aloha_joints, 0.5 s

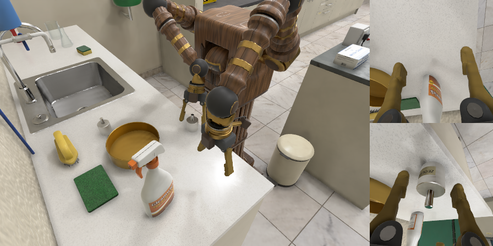R joints 120 -9 60 109 83 46 -93, 365 116 47, 31 21 -93, -56 83 0, 79. L joints 145 12 -10 94 -5 -49 -12, 484 363 132, 0 0 -100, 0 100 0, 100. Torso joints 421. Camera 784 621 636, -44 -59 -68, -79 61 -2
[2.535, 0.213, -0.173, 1.646, -0.088, -0.848, -0.205, 1.00, 2.100, -0.148, 1.047, 1.909, 1.456, 0.804, -1.623, 0.79, 0.421]

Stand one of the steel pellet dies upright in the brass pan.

[2.534, 0.213, -0.173, 1.645, -0.088, -0.848, -0.205, 1.00, 2.082, -0.160, 1.033, 1.893, 1.438, 0.795, -1.617, 0.39, 0.421]
